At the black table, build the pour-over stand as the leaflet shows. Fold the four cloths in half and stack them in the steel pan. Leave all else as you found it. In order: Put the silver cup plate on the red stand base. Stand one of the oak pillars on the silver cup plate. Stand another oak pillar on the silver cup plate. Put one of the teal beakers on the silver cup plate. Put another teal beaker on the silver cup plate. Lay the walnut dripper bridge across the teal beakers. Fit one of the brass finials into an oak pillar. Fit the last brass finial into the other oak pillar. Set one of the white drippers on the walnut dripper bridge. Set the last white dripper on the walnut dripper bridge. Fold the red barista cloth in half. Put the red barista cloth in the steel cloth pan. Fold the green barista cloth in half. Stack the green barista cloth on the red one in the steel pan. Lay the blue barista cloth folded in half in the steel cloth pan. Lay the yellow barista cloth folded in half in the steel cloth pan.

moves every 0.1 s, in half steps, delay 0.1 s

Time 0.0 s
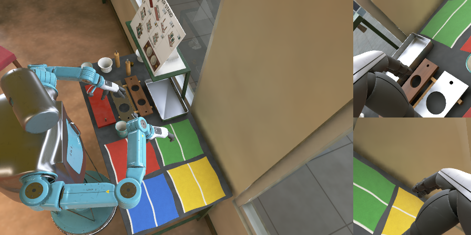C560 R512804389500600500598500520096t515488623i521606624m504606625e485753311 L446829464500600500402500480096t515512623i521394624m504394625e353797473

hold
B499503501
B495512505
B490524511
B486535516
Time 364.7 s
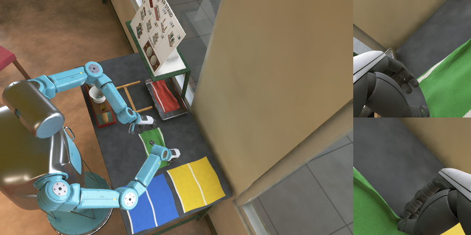C560 R531870391491599496592510539000t514528623i520541622m504541622e477811320 L497859433505600502408505461035t515478624i521428625m504429625e422789473

hold
Le506488498
Le514470498
Le521458493
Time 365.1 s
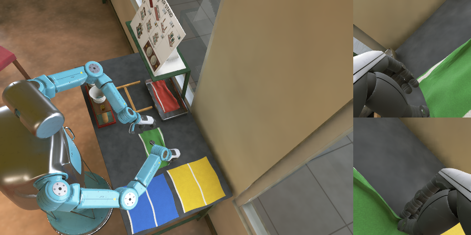C560 R531870391491599496592510539000t514528623i520541622m504541622e477811320 L497859433505600502408505461035t515478624i521428625m504429625e422788472

Le522456491
L500498500e520460489
Le511476494
hold
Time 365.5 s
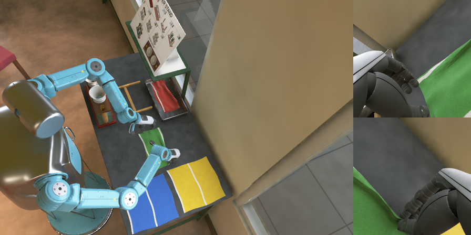C560 R531870391491599496592510539000t514528623i520541622m504541622e477811320 L497859433505600502408505461035t515478624i521428625m504429625e426780471

hold
hold
L495502497501500502500
L490506495499500504500
L485508492498500507500
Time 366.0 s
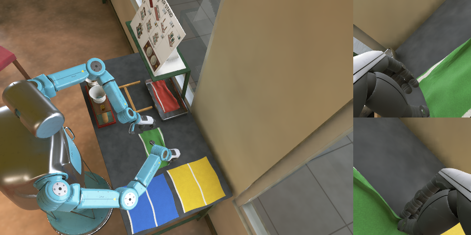C560 R531870391491599496592510539000t514528623i520541622m504541622e477811320 L496860433503600502408504461035t515478624i521428625m504429625e427779471

L482508489496500508500
L479510488496500508500
L479512486497500509500
L477512486495498510500
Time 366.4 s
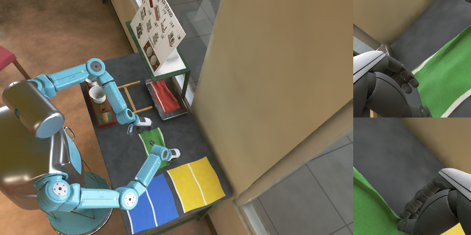C560 R531870391491599496592510539000t514528623i520541622m504541622e477811320 L492861431499600500408499461035t515478624i521428625m504429625e427779471

L477512486495500510500
L477512486497500509500
L479512486497500509500
L478512484495500510500e503498497
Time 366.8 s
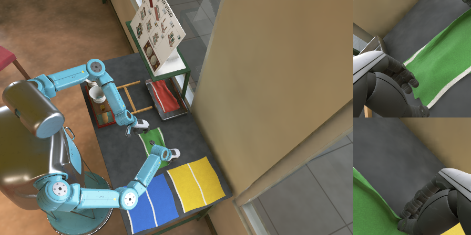C560 R531870391491599496592510539000t514528623i520541622m504541622e477811320 L487864428492600497408491461035t515478624i521428625m504429625e427780471

L479514486495500510500
L482516489497500509500
L484520490498500507500
L490522495
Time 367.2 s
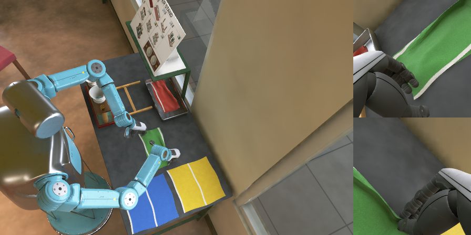C560 R531870391491599496592510539000t514528623i520541622m504541622e477811320 L482867425484599494409483461035t515478624i521428625m504429625e427782470

L497522497
L500518500
L500514500
hold
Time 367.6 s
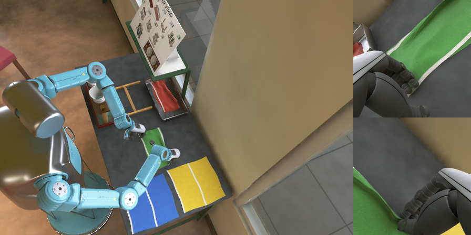C560 R531870391491599496592510539000t514528623i520541622m504541622e477811320 L482871424484599494409483461035t515478624i521428625m504429625e427784469

hold
L501502502
L503502503
L504502507
L506502506i499498501
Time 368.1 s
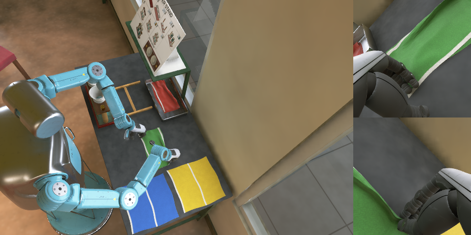C560 R531870391491599496592510539000t514528623i520541622m504541622e477811320 L482871424484599494409483461034t515478624i521430625m504429625e427784469

L507502508
L509502510m500499501
L508502512i500495501
L508502512i500494501
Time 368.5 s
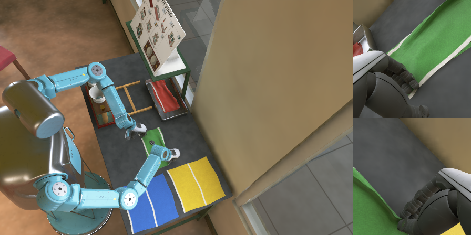C560 R531870391491599496592510539000t514528623i520541622m504541622e477811320 L483871425484599493409483462032t515478624i521432625m504429625e427784469

L510502511
L510502511i500493501
L509502510m500498501
L509502510i501493501
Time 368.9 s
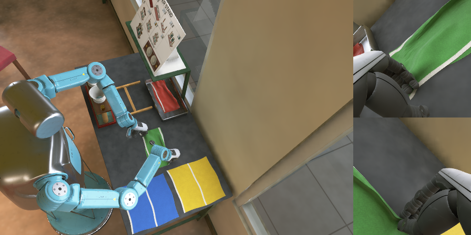C560 R531870391491599496592510539000t514528623i520541622m504541622e477811320 L485871427484599493409483462033t515478624i521431625m504430625e427784469

L509502510i501493501
L507502508i501493501
L507504508i500493501m500497500
Li500493501
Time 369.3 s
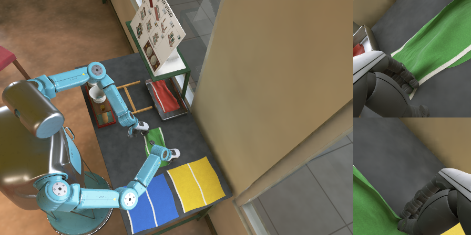C560 R531870391491599496592510539000t514528623i520541622m504541622e477811320 L486871428484599493409483462034t515478624i521430625m504429625e427784469

hold
Li500492501
Lm500499501
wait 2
L501494504i500492501
L501484502501500497500e501484504
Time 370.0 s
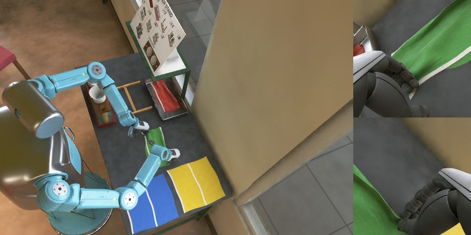C560 R531870391491599496592510539000t514528623i520541622m504541622e477811320 L487871429484599494409483462036t515478624i521426626m504428626e427784469

L503474501503500495500i500496501m500500499
L506468498504500492500i500504499m500500499
L519470500503500491500i500506499
L531478505503500491500t500501500i500504499
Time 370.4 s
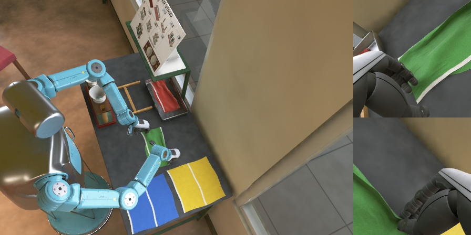C560 R531870391491599496592510539000t514528623i520541622m504541622e477811320 L488866429489599495409488461037t515478624i521425626m504428625e427781470

L538484509504500492500
L540488508504500492500t500502500m500499500
L540490508504500492500
L540490508504500492500i500499500m500499500e512496486
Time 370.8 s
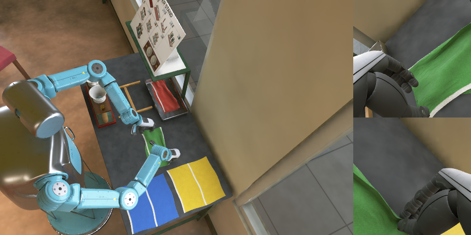C560 R531870391491599496592510539000t514528623i520541622m504541622e477811320 L497862431495600498408495461038t515480624i521427625m504427625e429780468

L536490507502500493500t500501500e512494486
L530492507502500493500m500499500
L523494505
L516498503501500497500
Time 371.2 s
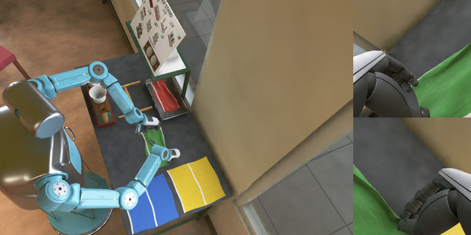C560 R531870391491599496592510539000t514528623i520541622m504541622e477811320 L503861432499600500408499461039t515480624i521426625m504426625e431779466

L509498503
hold
hold
hold
L494502500498500501500
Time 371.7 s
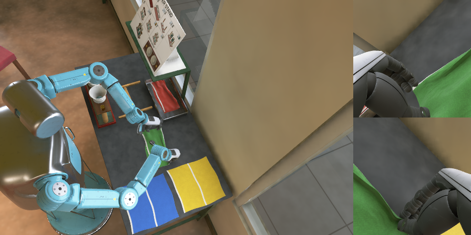C560 R531870391491599496592510539000t514528623i520541622m504541622e477811320 L505860433500600500408500461040t515480624i521426625m504426625e431779465

L487504498496500501500
L480504496493498504500
L473506494491498505500
L470508493489500506500
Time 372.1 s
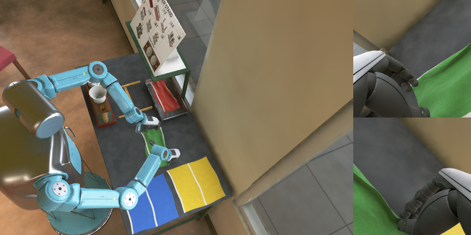C560 R531870391491599496592510539000t514528623i520541622m504541622e477811320 L502861432498600497408497460040t515480624i521426625m504426625e430780467

L469508495489500506500
L467508494489500506500
L467508494489498506500e485498518
L467508494489498506500e487498517
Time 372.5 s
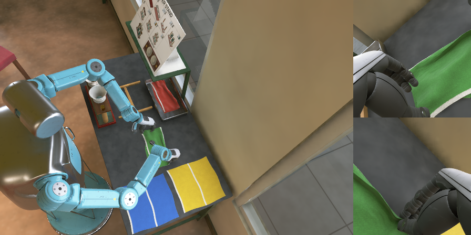C560 R531870391491599496592510539000t514528623i520541622m504541622e477811320 L495863430494599489409490461040t515480624i521426625m504426625e427780471

L467508494489500506500
L467510494489500506500
L468508493489500506500
L471514495489498506500
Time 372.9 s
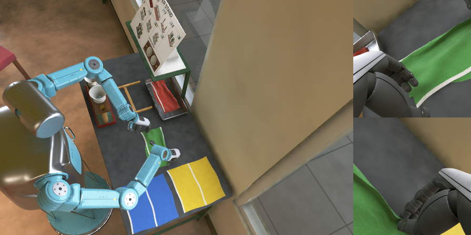C560 R531870391491599496592510539000t514528623i520541622m504541622e477811320 L488864429491598481409484461040t515480624i521426625m504426625e423781474

L475520495491500505500
L485524499495500504500
L494524500
L500520500
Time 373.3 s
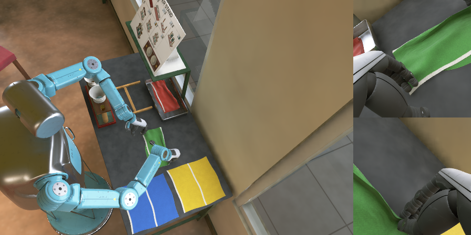C560 R531870391491599496592510539000t514528623i520541622m504541622e477811320 L483868428488596476410479462040t515480624i521426625m504426625e420783476

L500514500
hold
L500502500
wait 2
L503502501
L503502503m500500501
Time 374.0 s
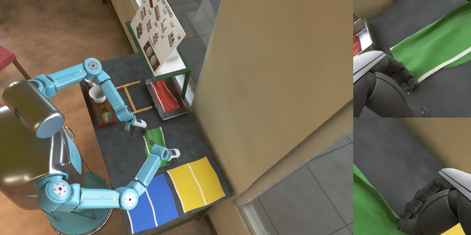C560 R531870391491599496592510539000t514528623i520541622m504541622e477811320 L483870428488596476410479462040t515480624i521426625m504426625e421785476

L506502504
L506500506
L509500508m500497501
L509500508m500496501
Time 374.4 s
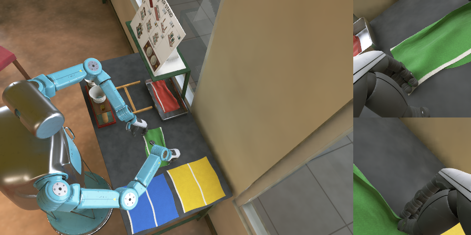C560 R531870391491599496592510539000t514528623i520541622m504541622e477811320 L484871429488596476410479462038t515480624i521426625m504428625e421785476

L510500505e505494496
L511500507m500496501e505494496
L509502508m500496501e503496497
L508502506
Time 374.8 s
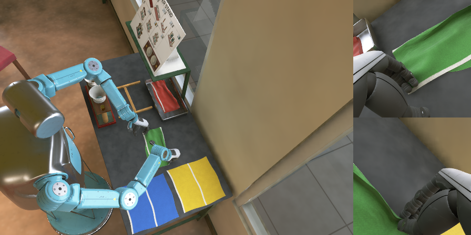C560 R531870391491599496592510539000t514528623i520541622m504541622e477811320 L486870430488596476410479462039t515480624i521426625m504427625e421784475

L508502506m499495501
L511502507
L509502508
L509502508
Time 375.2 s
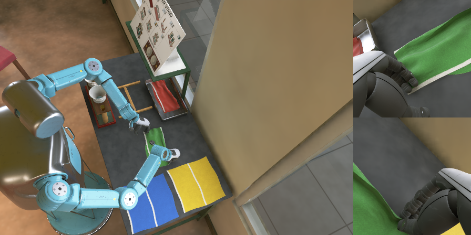C560 R531870391491599496592510539000t514528623i520541622m504541622e477811320 L488871431488596476410479462039t515480624i521426625m504427625e422784475

L508502506m500494501
L508502506
L506502504
Lm500494501
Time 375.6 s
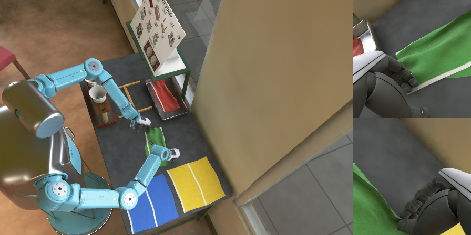C560 R531870391491599496592510539000t514528623i520541622m504541622e477811320 L490871432488596476410479462039t515480624i521426625m504427625e422784474

L503502501
Lm500494502
L501502502
hold
L501502502
L501498502502500499500
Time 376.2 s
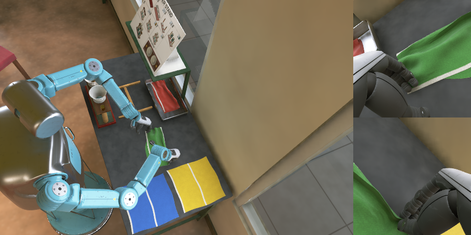C560 R531870391491599496592510539000t514528623i520541622m504541622e477811320 L490870433488596476410479462040t515480624i521426625m504426625e422784474

L500488500506500498500
L502478499507500496500
L503470497511502494500m500501499
L512470498513502494500m500504499
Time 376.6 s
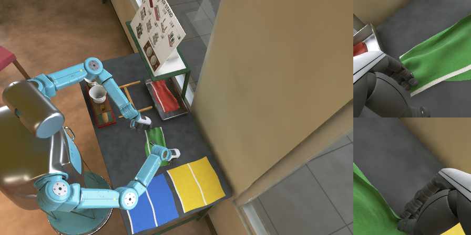C560 R531870391491599496592510539000t514528623i520541622m504541622e477811320 L490866433490598482409484461042t515480624i521426625m504421627e423782475

L525474498513502496500m500504499
L536480501513502494500m500503499e526486477
L543486503513500494500
L545490502511500494500m500501500
